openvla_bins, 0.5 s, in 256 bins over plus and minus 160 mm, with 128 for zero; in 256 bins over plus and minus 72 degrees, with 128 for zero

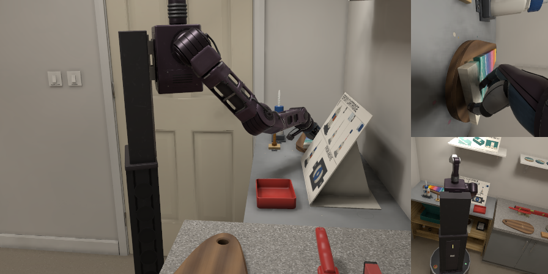R 466 26 1554, 70 70 15, 5 -25 97, 18, tips 13 18 104, 12 58 106, 6 37 53, -8 35 48, -18 35 43. Base. Camera 1330, -3 -97 -26

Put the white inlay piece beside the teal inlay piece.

128 129 128 128 128 128 95 127 113 130 126 145 130 128 128 131 128 128 130 127 128 129 128 128 128
